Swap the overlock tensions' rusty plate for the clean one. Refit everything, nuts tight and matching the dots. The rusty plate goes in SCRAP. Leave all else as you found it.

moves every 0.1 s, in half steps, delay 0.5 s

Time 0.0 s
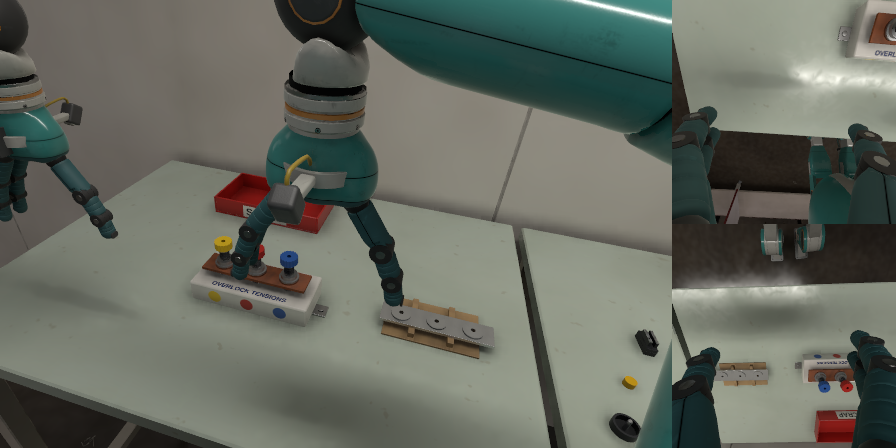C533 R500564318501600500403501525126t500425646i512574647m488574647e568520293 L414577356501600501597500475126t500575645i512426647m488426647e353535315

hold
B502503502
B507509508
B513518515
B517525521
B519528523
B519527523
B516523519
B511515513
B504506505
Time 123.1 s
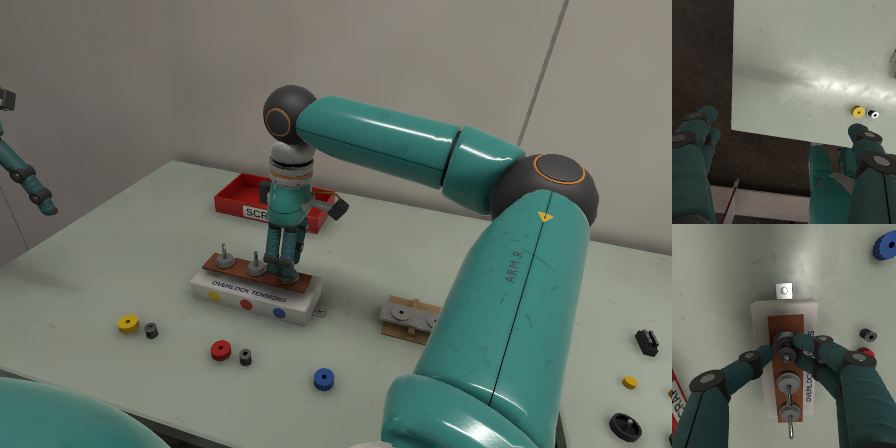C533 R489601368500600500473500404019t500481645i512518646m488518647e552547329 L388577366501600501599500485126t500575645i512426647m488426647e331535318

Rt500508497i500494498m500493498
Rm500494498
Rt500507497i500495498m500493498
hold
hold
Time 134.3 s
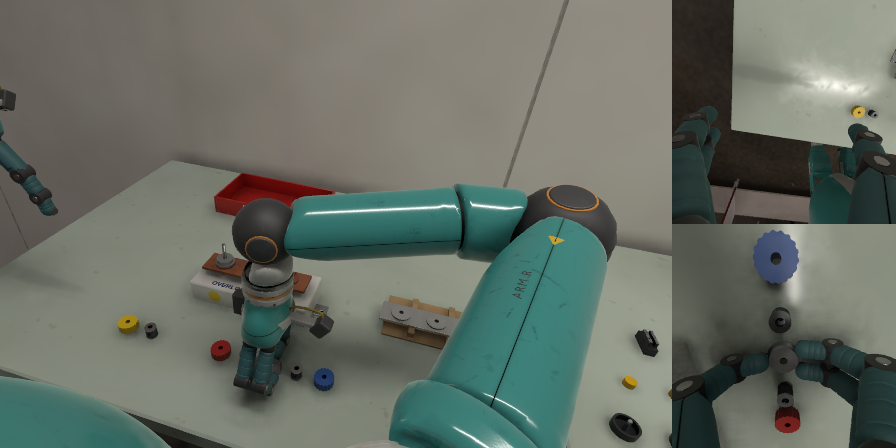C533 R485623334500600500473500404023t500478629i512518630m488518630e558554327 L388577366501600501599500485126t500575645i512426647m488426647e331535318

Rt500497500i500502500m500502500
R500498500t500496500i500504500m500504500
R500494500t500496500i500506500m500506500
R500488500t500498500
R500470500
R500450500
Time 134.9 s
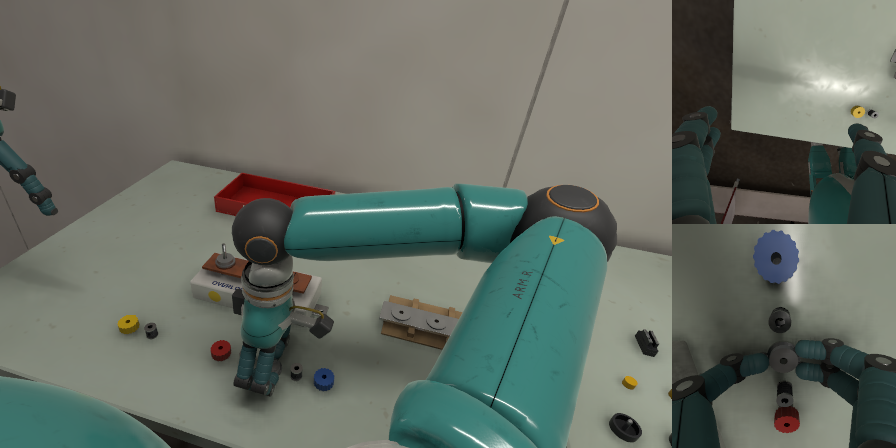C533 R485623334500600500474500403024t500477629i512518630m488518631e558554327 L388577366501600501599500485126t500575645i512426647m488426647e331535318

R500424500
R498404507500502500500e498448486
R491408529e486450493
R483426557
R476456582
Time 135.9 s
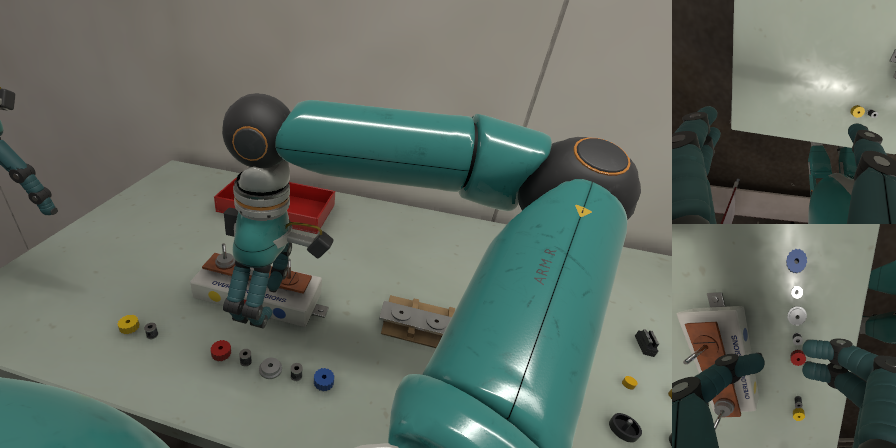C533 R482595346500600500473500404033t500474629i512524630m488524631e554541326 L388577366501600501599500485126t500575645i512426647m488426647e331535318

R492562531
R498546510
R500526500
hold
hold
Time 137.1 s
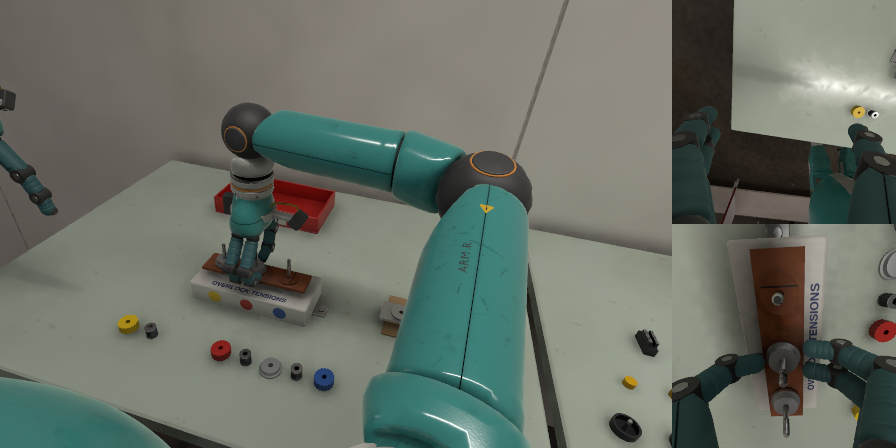C533 R475608371500600500473500404033t500474629i512524630m488524631e541550336 L388577366501600501599500485126t500575645i512426647m488426647e331535318

Rt500507497i500496498m500495498
Rt500510496i500493497m500493497
hold
Rt500510496i500492497m500492497
Rm500492496
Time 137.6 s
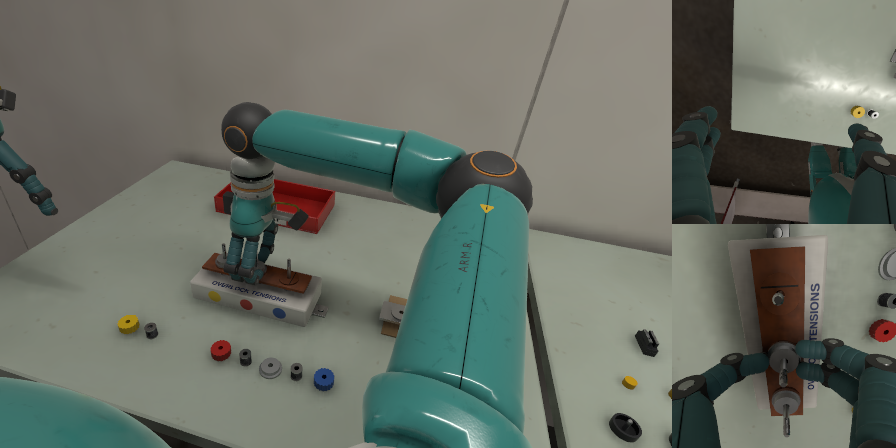C533 R475608370500600500473500404024t500477630i512518630m488518631e541550336 L388577366501600501599500485126t500575645i512426647m488426647e331535318

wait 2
R500494500
R500484500
R500474500
R500466500
R500458500
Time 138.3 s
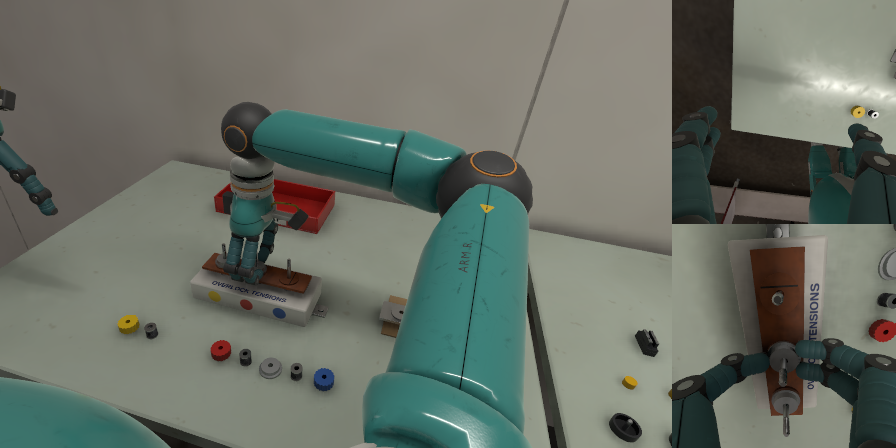C533 R475608371500600500473500404023t500478630i512518630m488518631e541550336 L388577366501600501599500485126t500575645i512426647m488426647e331535318

R499454498e493472495
R491462487
R483474472
R469486450
R458496430
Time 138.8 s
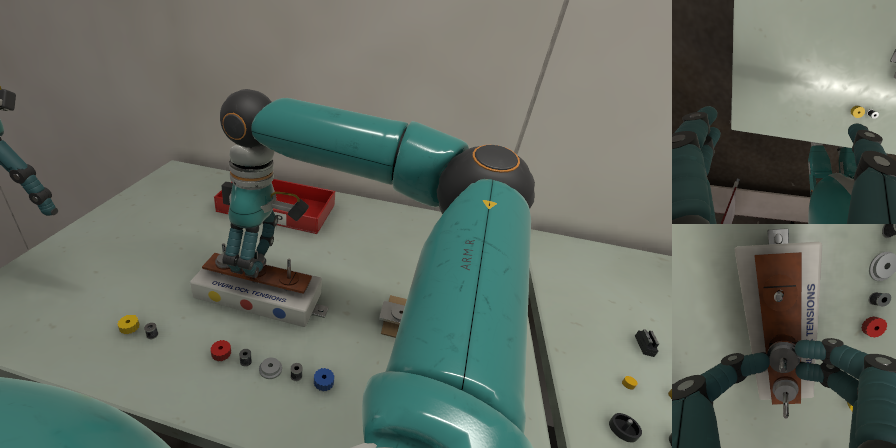C533 R475603371500600500473500404022t500478630i512518630m488518631e541548335 L388577366501600501599500485126t500575645i512426647m488426647e331535318

R453500422e481488503
R452504420e476482503
R456524425497500500500
R463548437
R477572462
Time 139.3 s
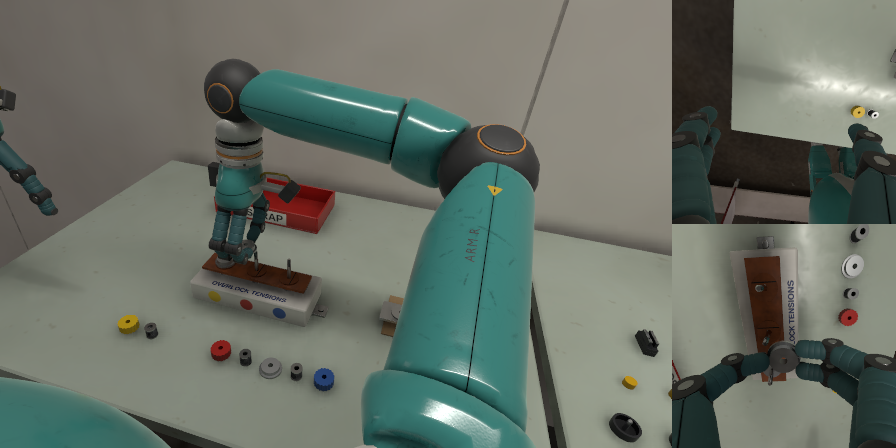C533 R471594364500600501473501404022t500478630i512518630m488518631e539543335 L388577366501600501599500485126t500575645i512426647m488426647e331535318

R491588484
R497590497e498546513
R500580500e498538510
R500556500
R500532500
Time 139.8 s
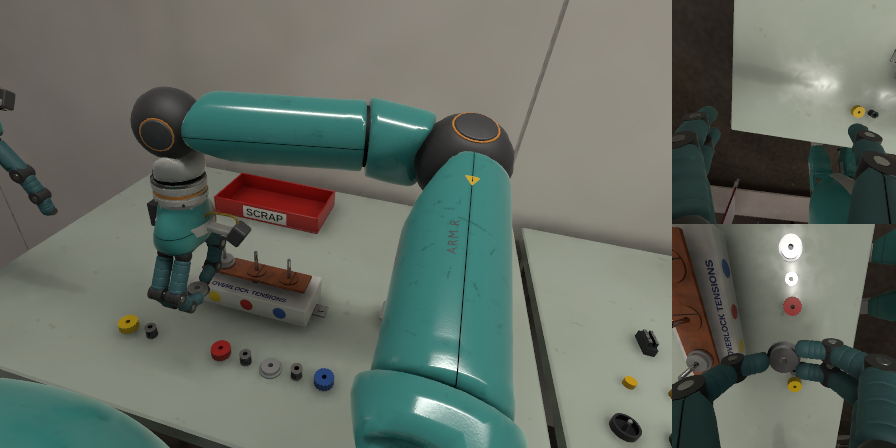C533 R458602343501600500473500404022t500478630i512518630m488518631e532544337 L388577366501600501599500485126t500575645i512426647m488426647e331535318

R500514500
hold
R500502500
hold
Rt500508496i500494498m500494498
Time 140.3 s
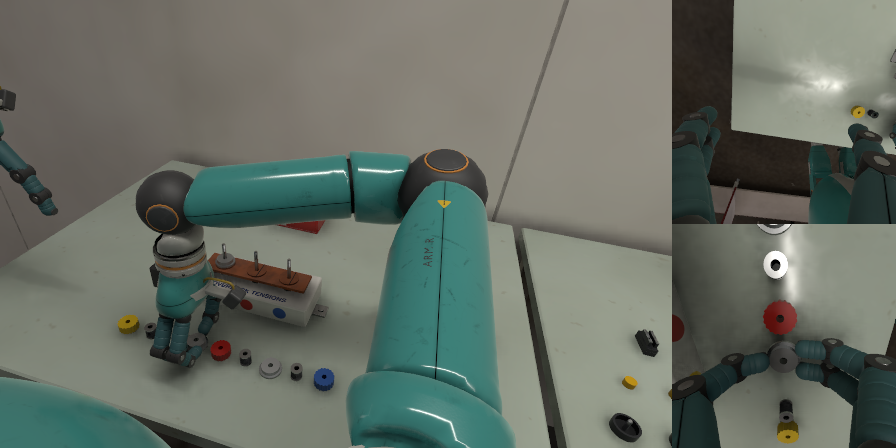C533 R457622342500600500473500404022t500478630i512518630m488518631e531553340 L388577366501600501599500485126t500575645i512426647m488426647e331535318

Rt500503498i500498499m500498499
R500502500500498500500t500499500i500501500m500501500
R500500500t500497500i500502500m500502500
R500498500t500496500i500504500m500504500
R500494500t500495500i500506500m500506500
R501488502t500497500
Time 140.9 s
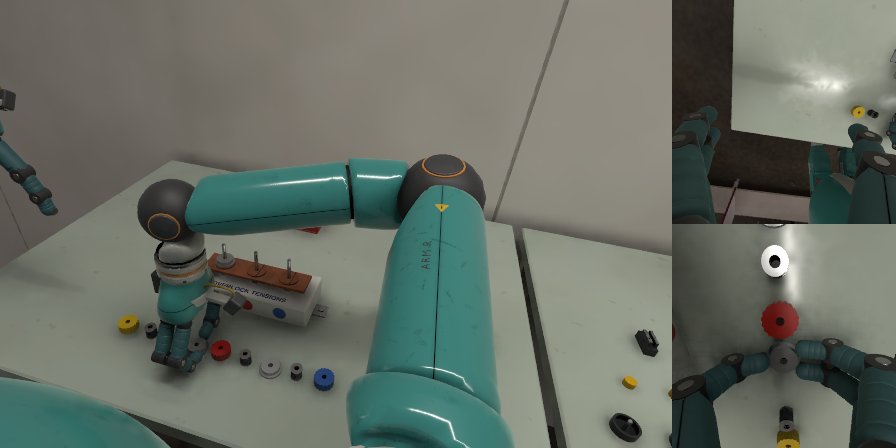C533 R457623342500600500473500404023t500478630i512518631m488518631e531554340 L388577366501600501599500485126t500575645i512426647m488426647e331535318

R500472500t500499500
R500454500
R500428500t500501500
R501410504500502500500e501446486
R503410521
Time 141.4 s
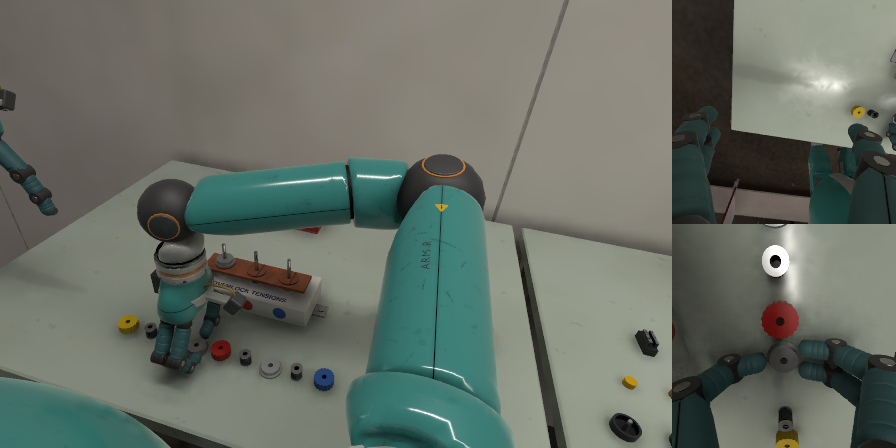C533 R457622342500600500474500403030t500475630i512521631m488522631e531553340 L388577366501600501599500485126t500575645i512426647m488426647e331535318

R504420544
R508450573
R511480591
R511500601e485512507
R510512597e481514509
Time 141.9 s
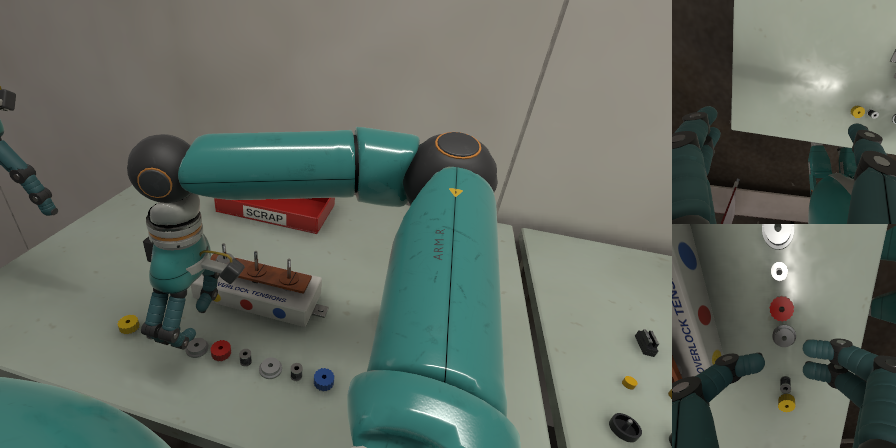C533 R458604343500600500473500404033t500474629i512524631m488525631e532542337 L388577366501600501599500485126t500575645i512426647m488426647e331536318

R509538574e485524510
R506562550e495536510
R503560524e497530508
R500542506
R500520500
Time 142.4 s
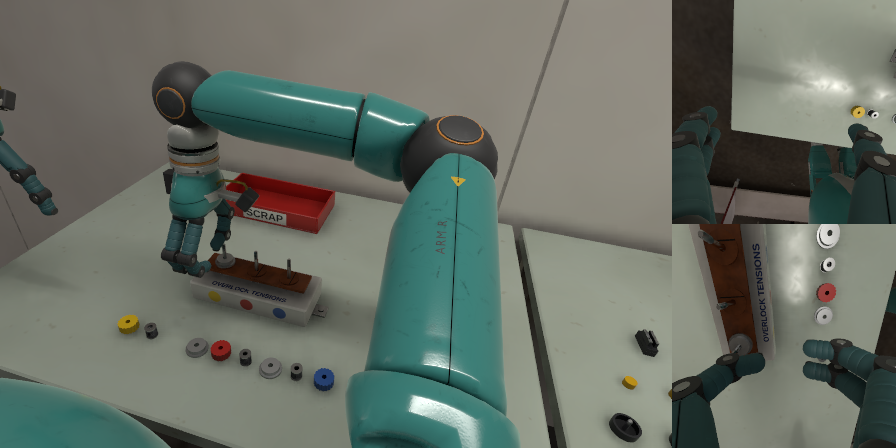C533 R460595363500600499473499404033t500474630i512524631m488525631e530542337 L388577366501600501599500485126t500575645i512426647m488426647e331535318

hold
hold
hold
Rt500505500i500495500m500495500
hold
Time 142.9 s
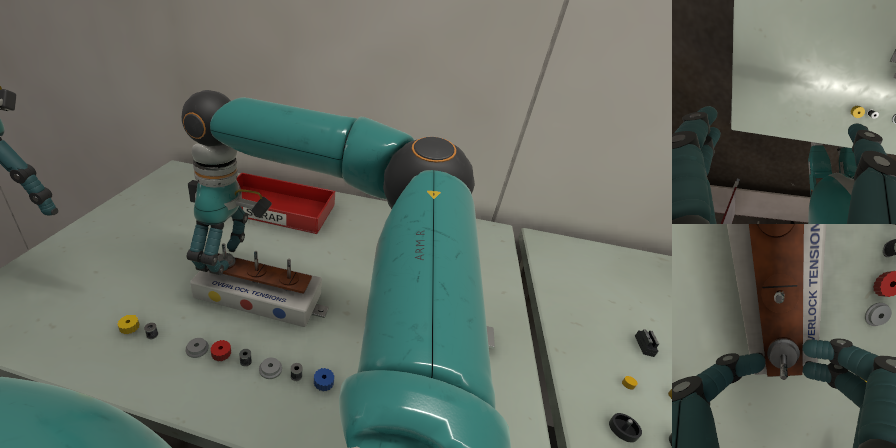C533 R461608374501600499473500404033t500474630i512524631m488525631e527550340 L388577366501600501599500485126t500575645i512426647m488426647e331535318

R499500498i500495500m500495500
Rt500503500i500495500m500495500
R499500498t500498500i500499500m500499500
Rt500501498i500499499m500499499
Rt500504497i500497498m500497498
Rt500505498i500496499m500496498
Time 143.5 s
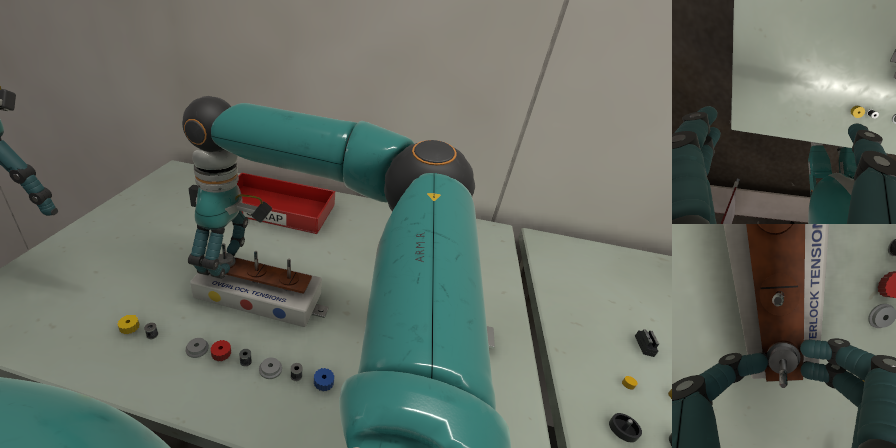C533 R462608374500600500473500404027t500478630i512521631m488522631e527550340 L388577366501600501599500485126t500575645i512426647m488426647e331535318

Rt500506498i500496499m500496499
Rm500495499
R500500500t500507497i500495498m500494498
Rt500508497i500494498
Rt500509496m500493497
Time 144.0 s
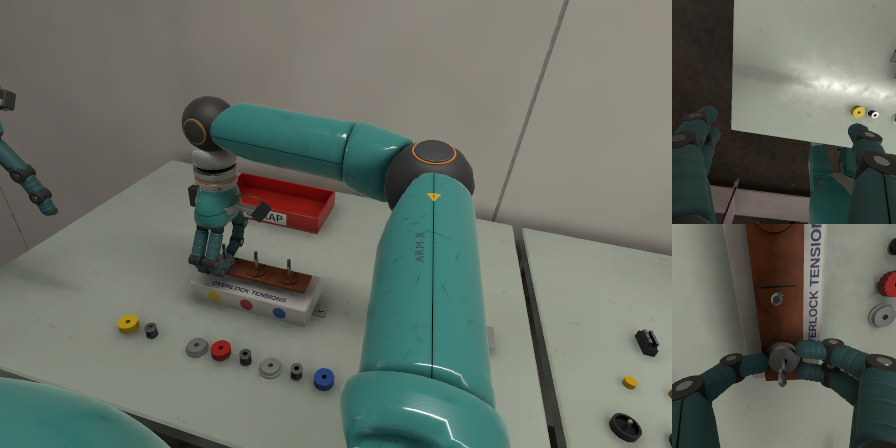C533 R461608374500600500473500404023t500478629i512518630m488518630e527550340 L388577366501600501599500485126t500575645i512426647m488426647e331535318

hold
Rt500510496i500493497m500492497
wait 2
R500494500
R500484500
R500474500
R500466500
R500458500
R499454496
R491462481
R483474462e499476493
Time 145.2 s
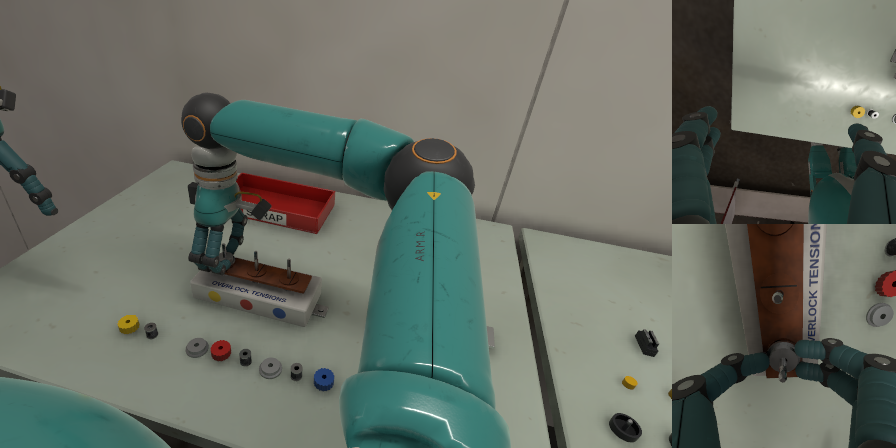C533 R461607374501600500473500404022t500478630i512518631m488518631e527549340 L388577366501600501599500485126t500575645i512426647m488426647e331535318

R472486434
R462498411
R457510402
R458522406e484492500
R471554430
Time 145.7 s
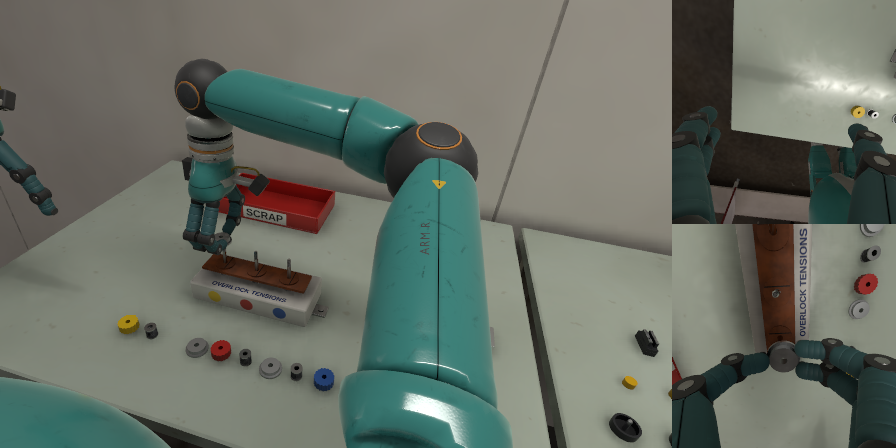C533 R460596371500600500473500404022t500478630i512518631m488518631e526543338 L388577366501600501599500485126t500575645i512426647m488426647e331535318

R483586459
R493602482t500510494i500492497m500492496
R497598497e498550513
R500572500
R500544500
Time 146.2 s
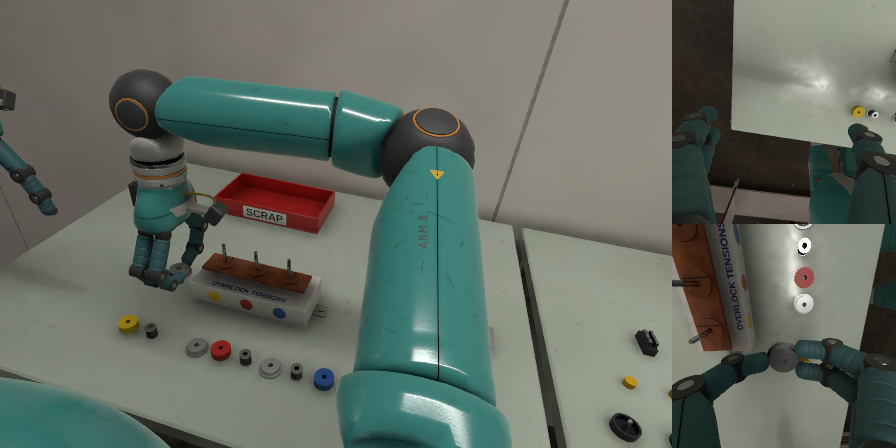C533 R450598348500600501473501404022t500478630i512518631m488518631e523542339 L388577366501600501599500485126t500575645i512426647m488426647e331535318

R500518500
R500506500
hold
hold
Rt500505497i500496498m500496498
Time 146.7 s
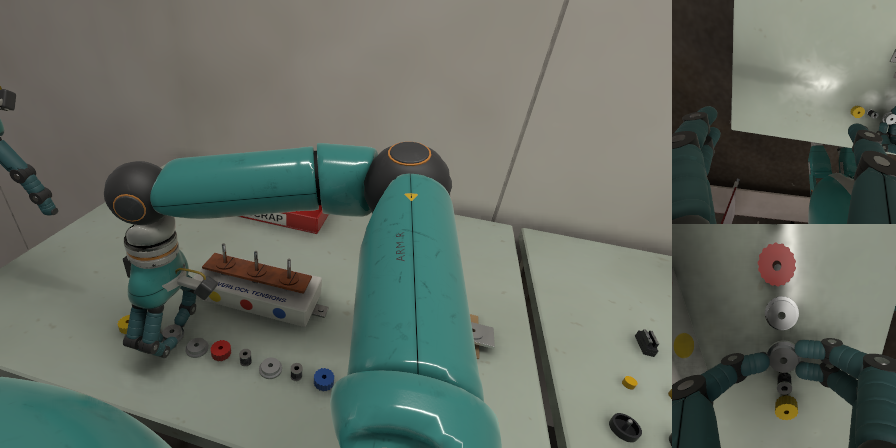C533 R448620345500600500473500404022t500478630i512517631m488518631e522552341 L388577366501600501599500485126t500575645i512426647m488426647e331535318

R501500502500498500500t500501500i500499500m500499500
Rt500498500i500502500m500502500
R500498500t500497500i500503500m500503500
R500496500t500495500i500505500m500505500
R500490500i500506500m500506500
R500482500t500498500
R500476500
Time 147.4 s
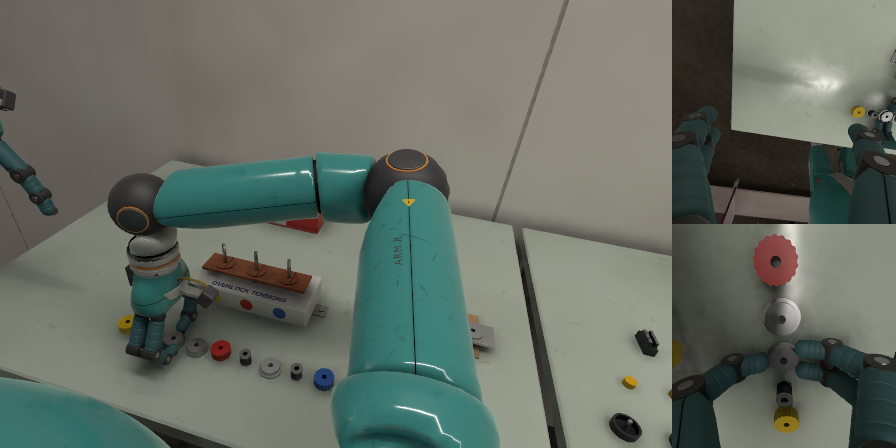C533 R448622345500600500474500403023t500478630i512518631m488518631e522553342 L388577366501600501599500485126t500575645i512426647m488426647e331535318

R500466500m500501499
R500454500
R500444500
R500442500e501466492
R500462500e499472493
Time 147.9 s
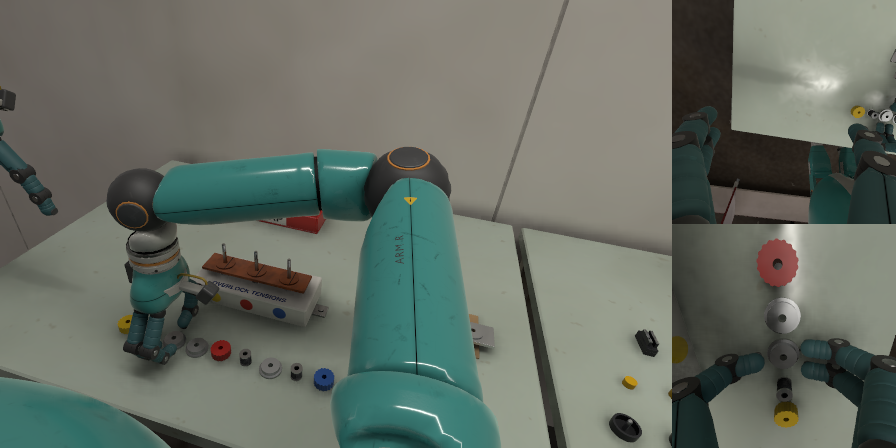C533 R448620345500600500474500403033t500473630i512523631m488524631e522552341 L388577366501600501599500485126t500575645i512426647m488426647e331535318

R500486500
hold
hold
Rt500499502i500502502m500502503
Rt500489510i500512510m500512511
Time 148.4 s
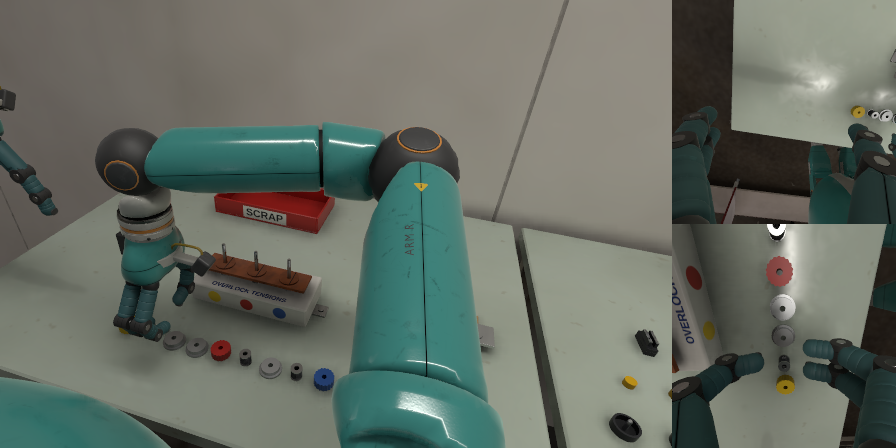C533 R448606345500600500474500403034t500473630i512525631m488525630e523544339 L388577366501600501599500485126t500575645i512426647m488426647e331535318

Rt500473516i500530516m500530517
Rt500458514i500538514m500537514
Rt500467507i500533506m500533506
Rt500477500
Rt500490498i500511499m500512499
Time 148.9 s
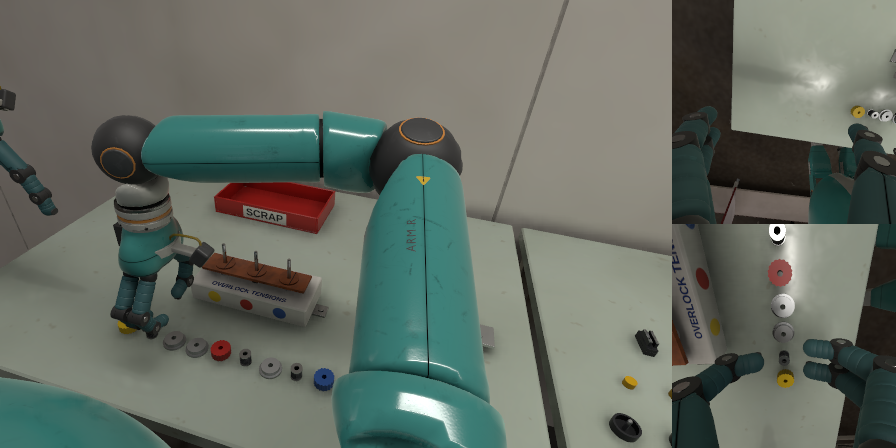C533 R448606345500600500474500403040t500471633i512528634m488528634e523544339 L388577366501600501599500485126t500575645i512426647m488426647e331535318

Rm500506499
hold
R500486500t500508500i500491500m500491500
R500464500t500512500i500488500m500488500
R508444509
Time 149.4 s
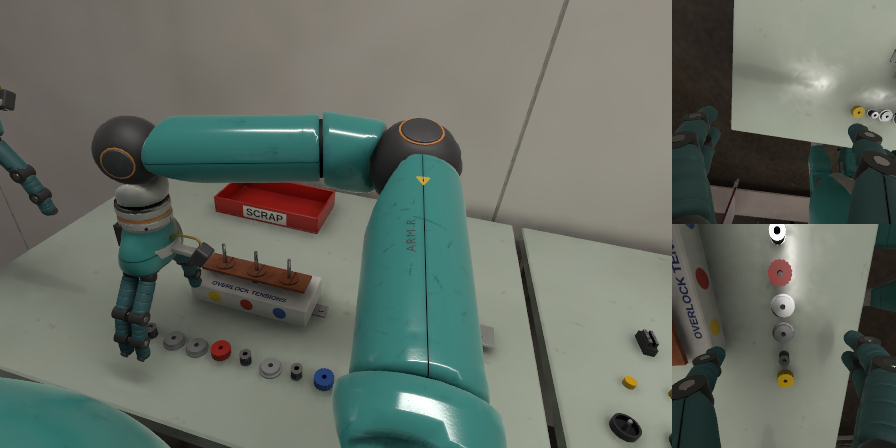C533 R448606345500600500474500403126t500426646i512570647m488571647e523544339 L388577366501600501599500485126t500575645i512426647m488426647e331535318

R524432524t500508499i500491499m500491499
R541442541t500506499i500490499m500490499
R557468556t500506499i500489499m500489499e545492487
R565490565t500506500i500489500m500489500e549504489
R568500568500502500500t500507500i500487500m500487500e545508490
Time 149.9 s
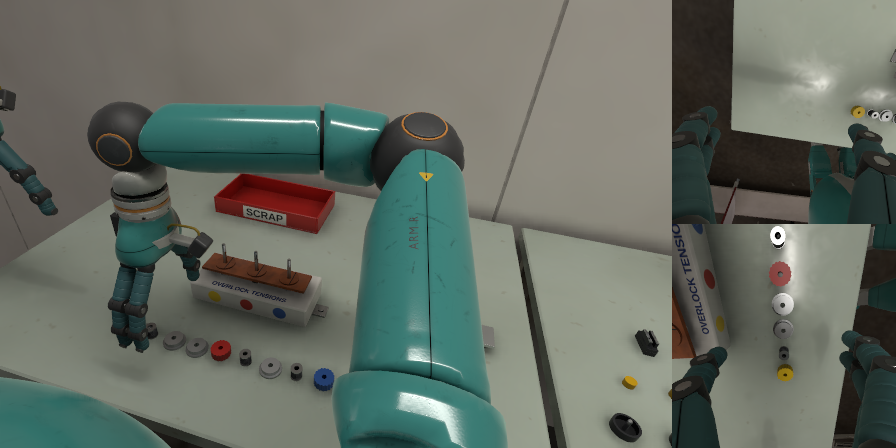C533 R449601345500600500474500403112t500435646i512563647m488564647e523542339 L388577366501600501599500485126t500575645i512426647m488426647e331535318

R565510565t500508500i500487500m500487500
R562524562t500508500i500488500m500488500
R549546547t500509500i500489500m500489500
R525568526t500509500i500495500m500495500
R508570509t500509500i500496500m500495500
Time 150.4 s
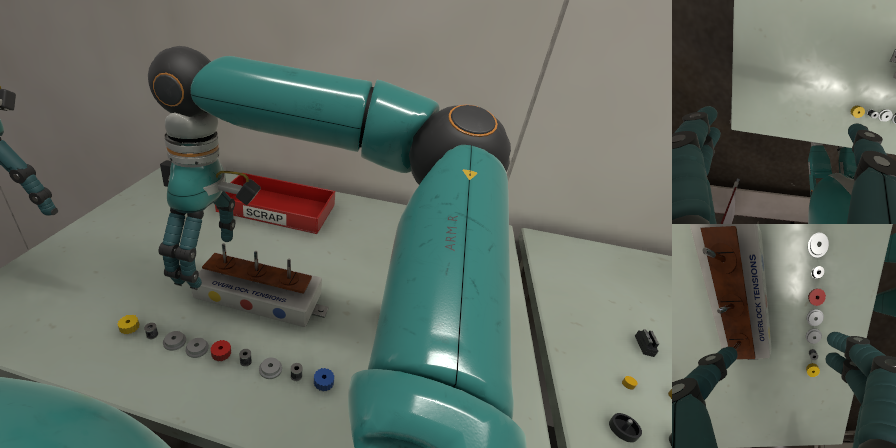C533 R464591360500600500473500404085t500445646i512547647m488547647e534540335 L388577366501600501599500485126t500575645i512426647m488426647e331535318

R501552502t500510500i500498500
R500528500t500501500i500498500
Rt500505499i500493499m500494499
Rt500501500i500499500m500499500
Rt500507499i500496499m500496499
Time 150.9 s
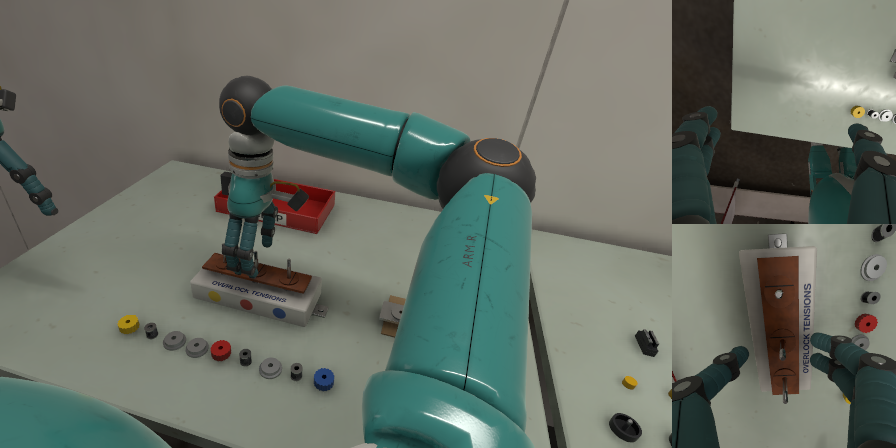C533 R475604371500600499473499404059t500458646i512534646m488534646e541549336 L388577366501600501599500485126t500575645i512426647m488426647e331535318

R500500500t500503500i500503500m500502500
Rt500510500i500496500m500496500
R499500498t500510501i500496501m500496501
Rt500504501i500496501
Rt500499500i500496500m500496500
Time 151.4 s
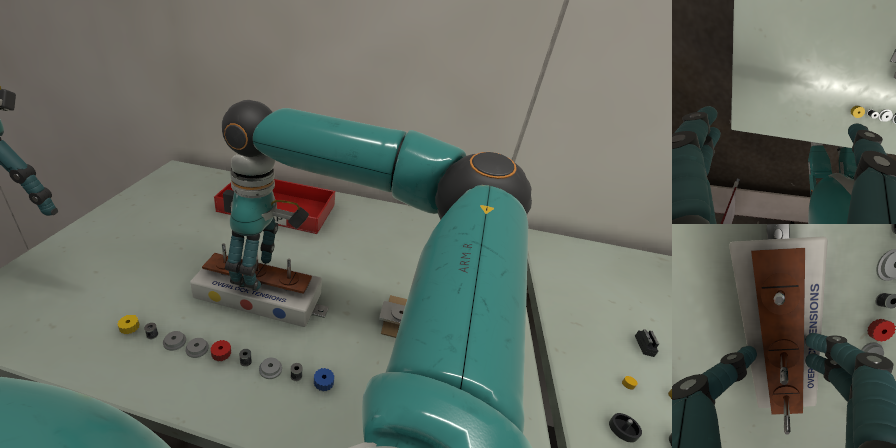C533 R475608371500600500473500404048t500464645i512530646m488530646e541551336 L388577366501600501599500485126t500575645i512426647m488426647e331535318

Rt500507498i500496499m500496499
Rt500519494i500488497m500488497
Rt500528489i500482494m500482494
Ri500481494m500481494
Rt500525490
R499494498t500523491i500482494m500482494
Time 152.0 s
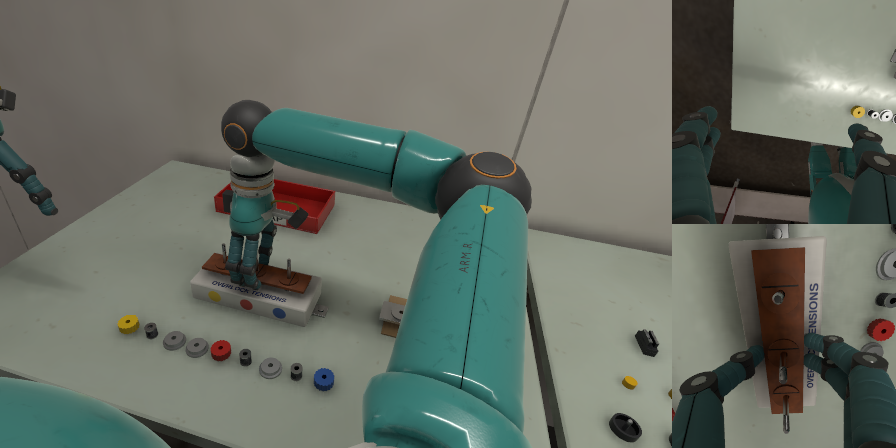C533 R475608370500600500473500404037t500472646i512526647m488526647e541551336 L388577366501600501599500485126t500575645i512426647m488426647e331535318

R499484498t500523492i500483495e497482497
R499470498t500522492m500483495e499480496
R499456498e500480494
R499446498e498476494
R499434498t500522492i500484495e492466494
R501438507501500502500
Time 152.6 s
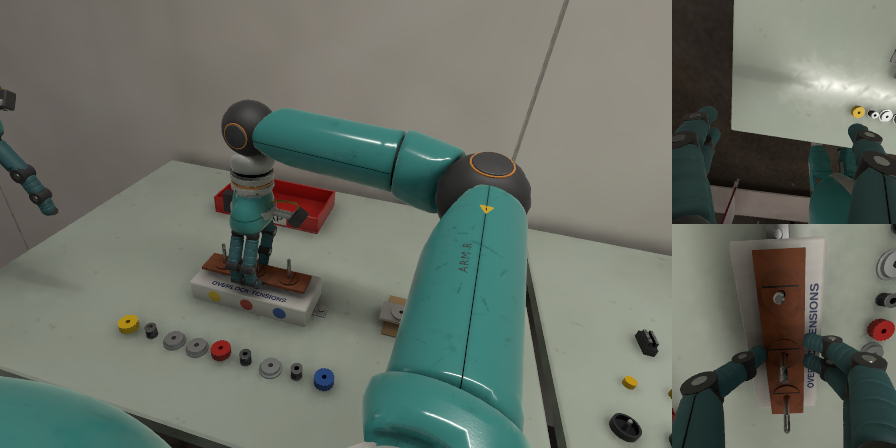C533 R475607371500600500473500404034t500475645i512526646m488526646e541549336 L388577366501600501599500485126t500575645i512426647m488426647e331535318

R507456523504500502500t500521492m500484495
R517478547506500500500
R524490570506500500500
R527498585507500502500
R529500591510500502500e479508510
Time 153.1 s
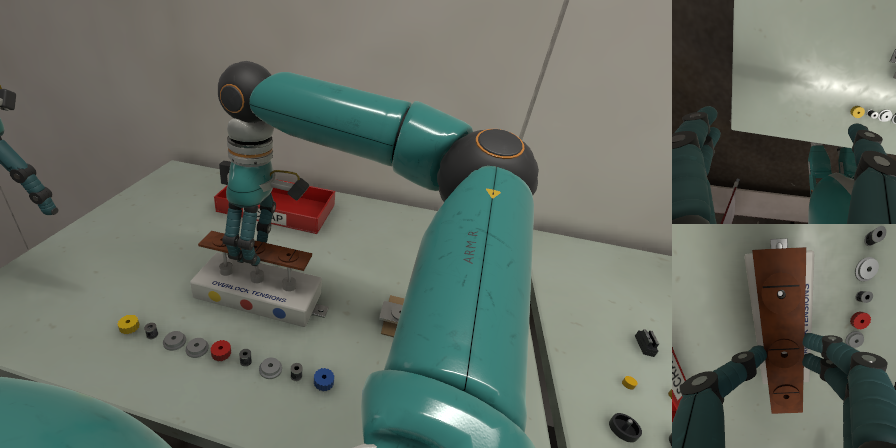C533 R475594371500600500473500404034t500474645i512526646m488526646e540544335 L388577366501600501599499485126t500575645i512426647m488426647e331535318

R532498594510500502500e472506511
R532496594510500502500e462506514
R529500594508500501500e451510514
R528502593510500502500e439508516
R525514584511500501500
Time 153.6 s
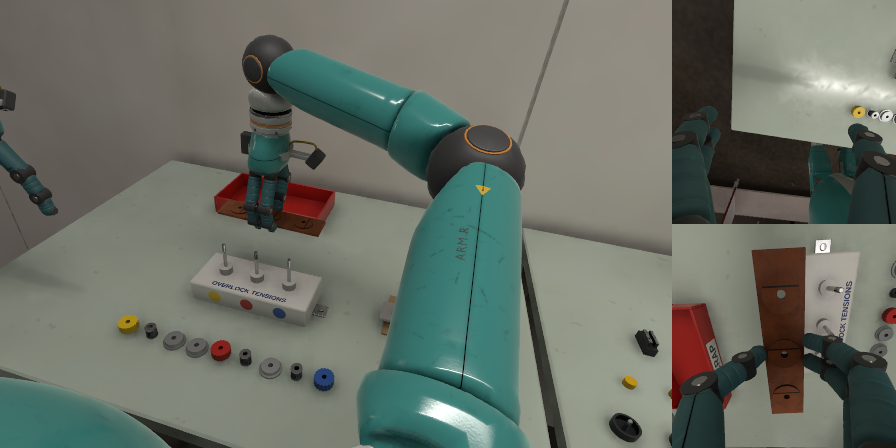C533 R481590390498600506473505404034t500474645i512526646m488526646e536544336 L388577366501600501599500485126t500575645i512426647m488426647e331535318

R523538572511500501500
R516554552511498501500
R510556526508500501500
R502540509506500500500
R498518501
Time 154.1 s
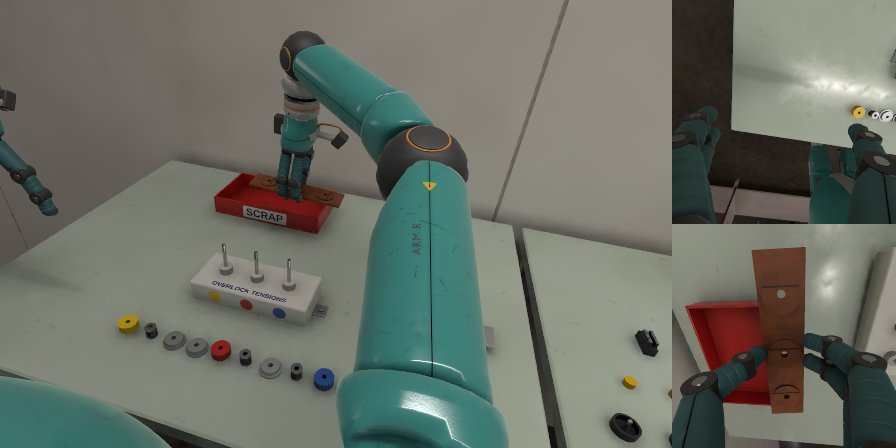C533 R489592415497599513473512404034t500474645i512526646m488526646e521547340 L388577366500600500599500485126t500575645i512426647m488426647e331536319

hold
hold
hold
B502502500
B507507500
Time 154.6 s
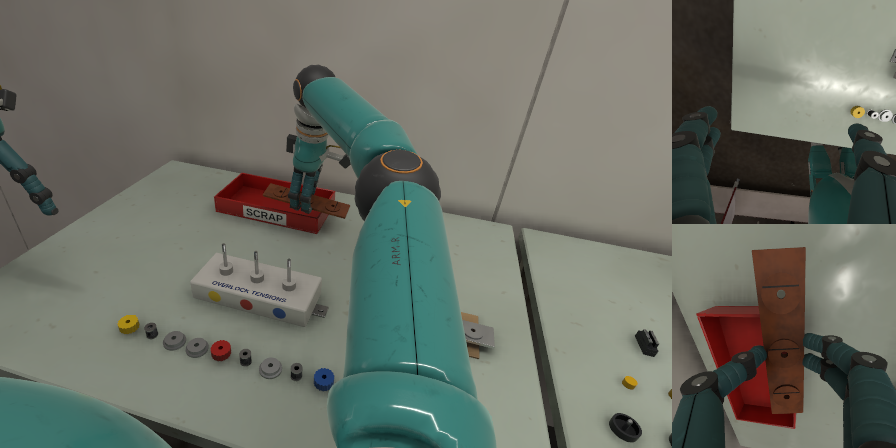C533 R492604422496598518474517405034t500474645i512526646m488526646e520554342 L388577366501600501599500485126t500575645i512426647m488426647e331535318

B513515500
R497500503500500500500 B520523500
B525528500
B527530500
B525528500
B522524500
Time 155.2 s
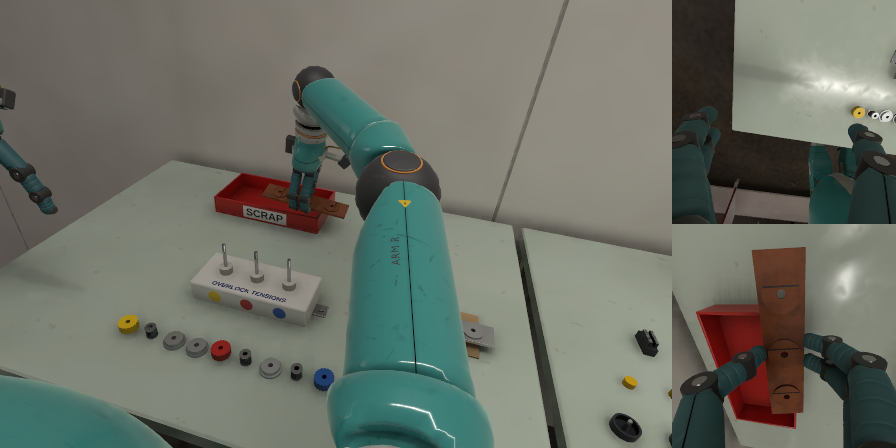C533 R490603424496598519474517405034t500474645i512526646m488526646e518554345 L387576368500600501599500485126t500575645i512426647m488426647e329535322

B516518500
B509510500
hold
hold
hold
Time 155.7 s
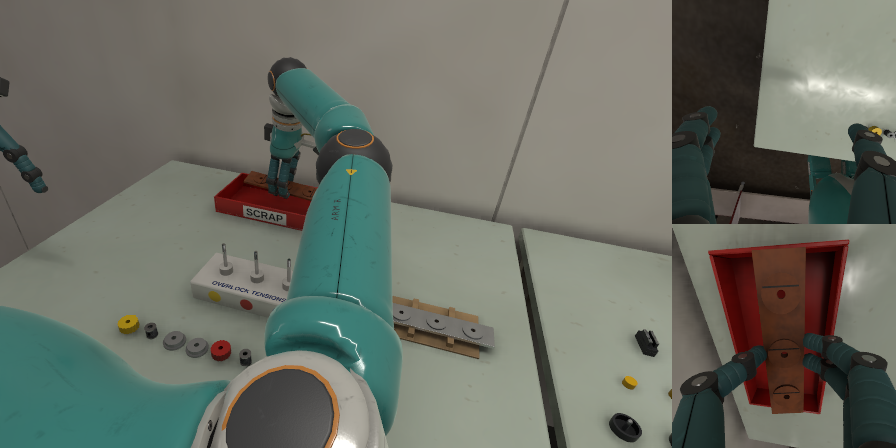C533 R477604440496598519474517405034t500474645i512526646m488526646e505554361 L373577384501600500599499485126t500575645i512426647m488426647e316535337

hold
hold
hold
hold
R502516496500502500500
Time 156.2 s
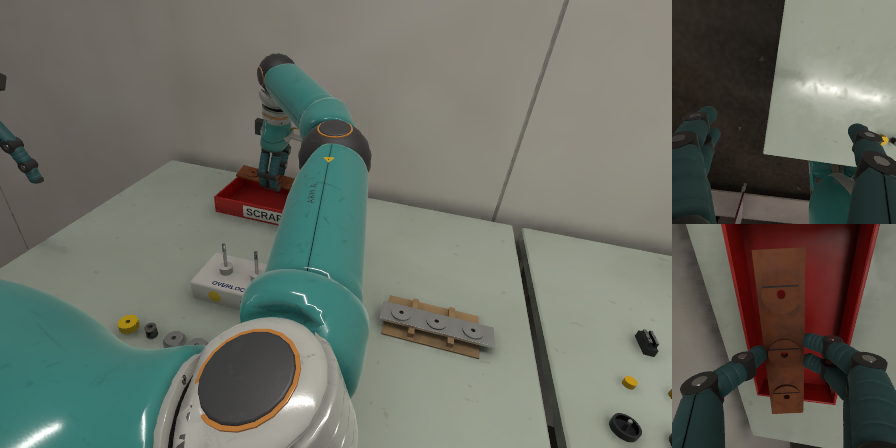C533 R474603444496598519474517405034t500474645i512526646m488526646e503554363 L370577387501600501599500485126t500575645i512426647m488426647e314535340

R502534496500504500500
R503548497500504500500
R500548500
R500538500
R499520498
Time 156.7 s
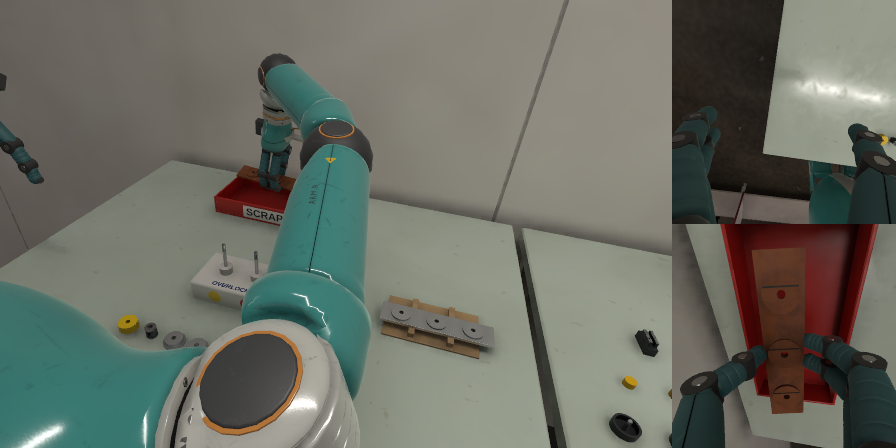C533 R474604444496598519474517405034t500474645i512526646m488526646e503554363 L370577387501600501599500485126t500575645i512426647m488426647e314535340

R499508498
hold
hold
hold
R500500500t500511497i500492498m500491498
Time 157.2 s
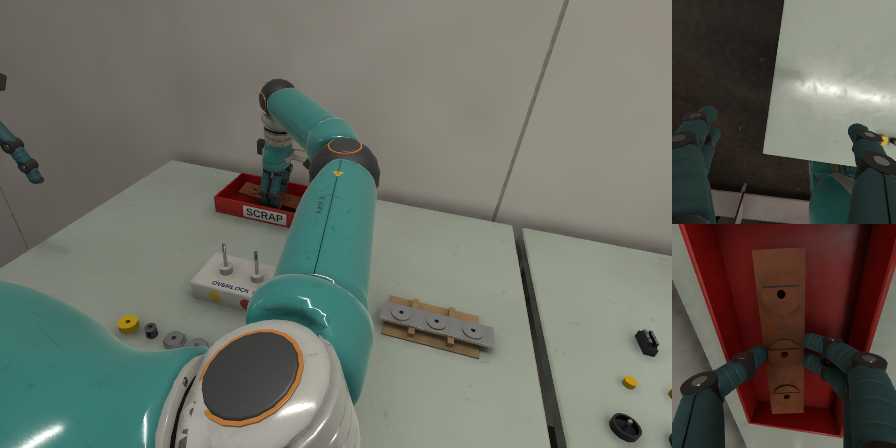C533 R474616443496598519472517406034t500474645i512526646m488526646e506561364 L370577387501600501599500485126t500575645i512426647m488426647e314535340

R500498500500498500500t500501500i500499500m500499500
Rt500498500i500501500m500501500
R499496498t500498500i500503500m500503500
R500494500t500496500i500504500m500504500
R502490499t500495500i500505500m500505500
R500472500t500495500
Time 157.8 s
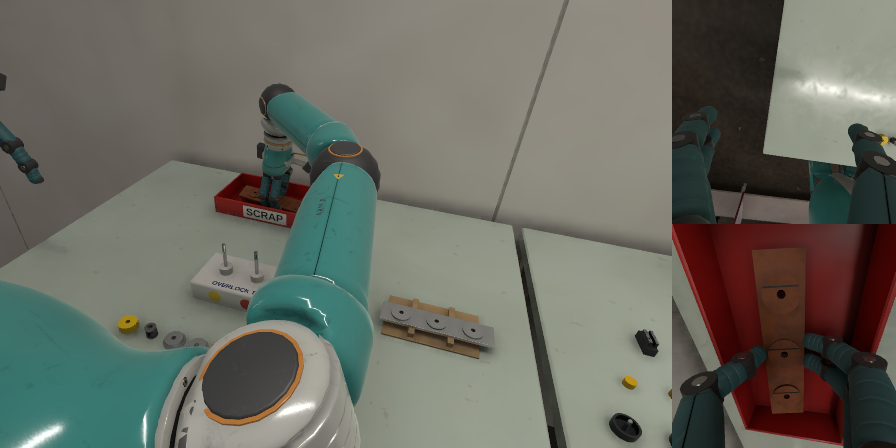C533 R474616443496598519472517406036t500474645i512526646m488526647e506561364 L370577387501600501599500485126t500575645i512426647m488426647e314535340

R500450500497500500500
R502424499494500500500
R506406492494502500500
R525414471495502497500e524448487 Le501500502
R546436449493500498500e575458477
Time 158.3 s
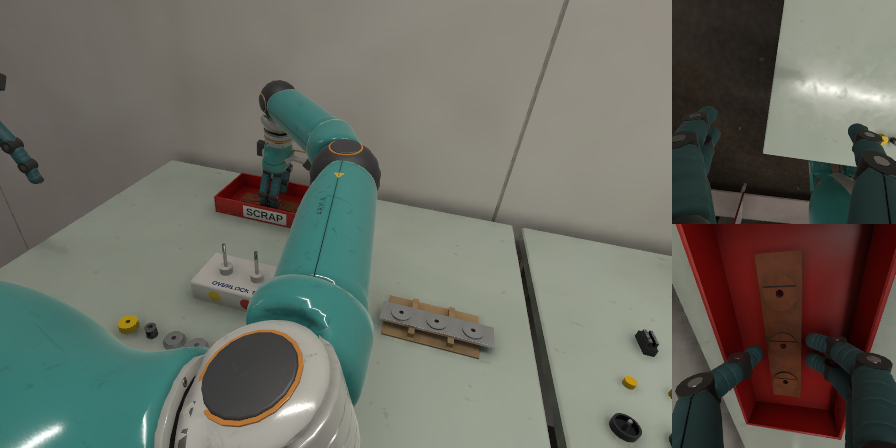C533 R474614443496598519472517405044t500469645i512530647m488530647e506560364 L370577387501600501599500485126t500575645i512426647m488426647e314535340

R564466431493500498500e610478471
R571490423493500498500e617490461
R572500418494500500500e614492451
R572502418493500501500
R572500418492500499500
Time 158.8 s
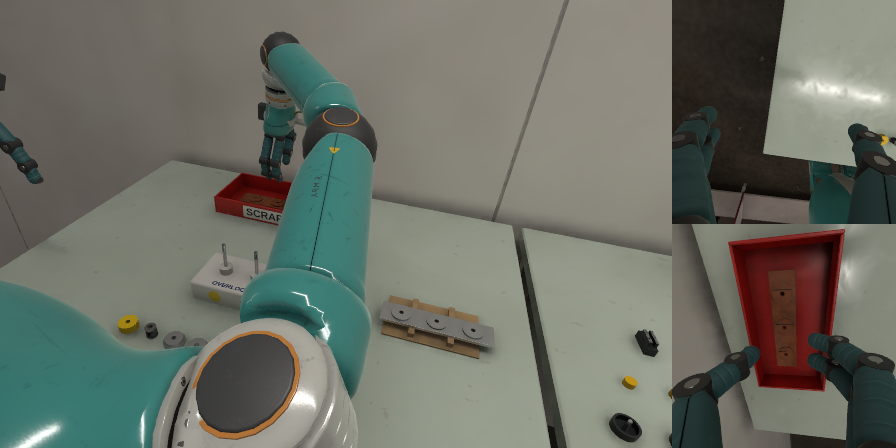C533 R480592437497599514472513405048t500467645i512532647m488532647e509548361 L370577387501600501599499485126t500575645i512426647m488426647e314536340

R571500420
R571502420493500498500
R572500418493500498500
R571500420493500498500e563496429
R571500420493500501500e558492423
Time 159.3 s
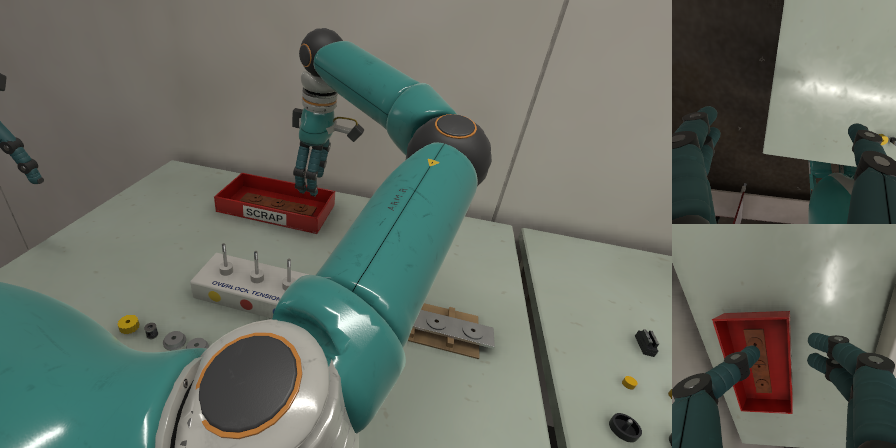C533 R497590417498600510472509404048t500467645i512532647m488532647e534546351 L370577387501600501599499485126t500575645i512426647m488426647e314536340

R572502421493500501500
R569502424493500498500
R555498439
R540500455496498498500
R521500476
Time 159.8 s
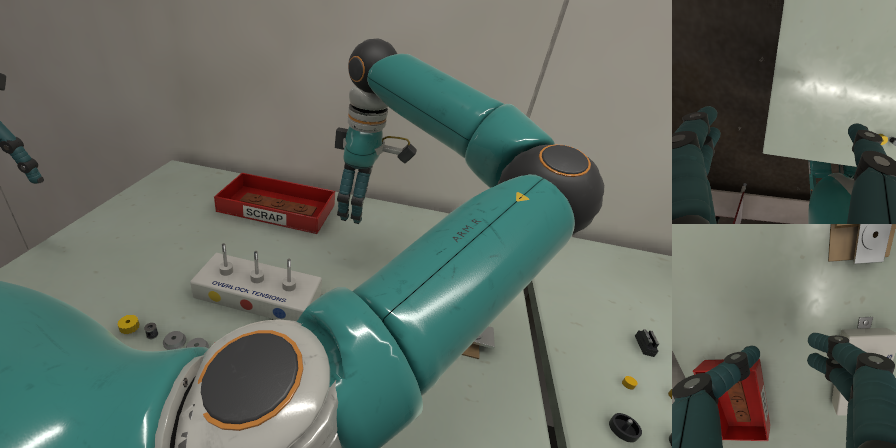C533 R518590392499600504472504404048t500467645i512532647m488532647e558545328 L370577387501600501599499485126t500575645i512426647m488426647e314536340

hold
R500500500
hold
B499499500
B495495500
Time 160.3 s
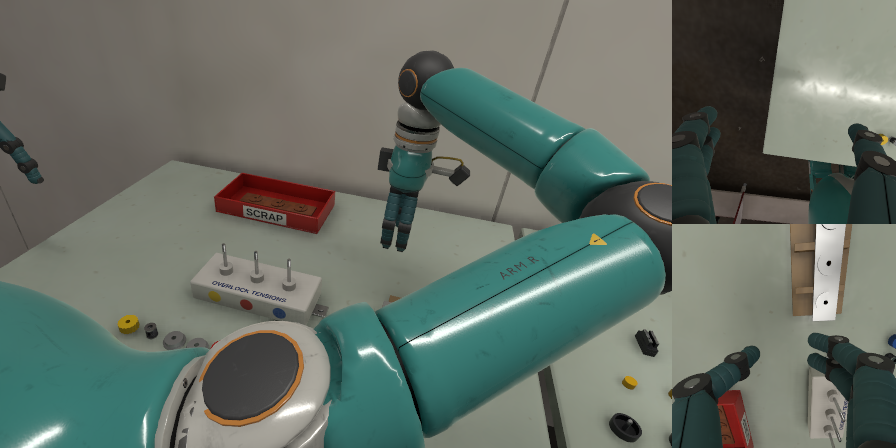C533 R532591377500600500472501404048t500467645i512532647m488532647e566546312 L370577387501600501599499485126t500575645i512426647m488426647e314536340

B487488500
B479480500
B473473500
B471470499
B472472499
B475476500
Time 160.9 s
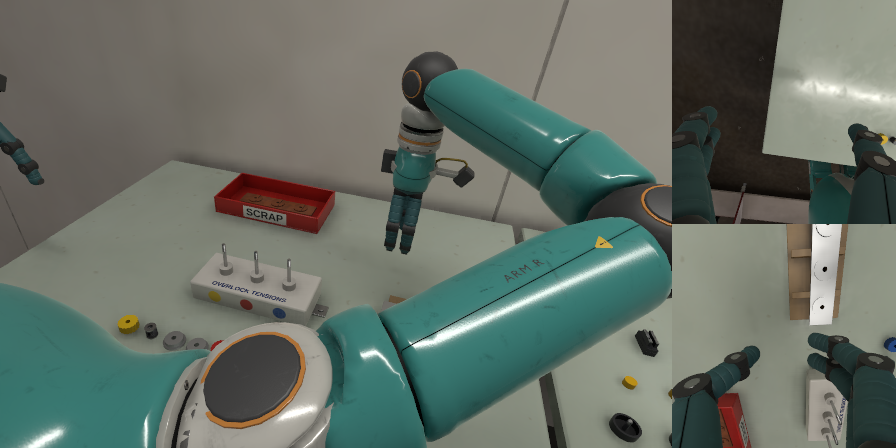C533 R533591375501600500473500404048t500467645i512532647m488532647e568546310 L372577385501600500599499485126t500575645i512426647m488426647e316536337

B482483500
B491491500
hold
hold
hold
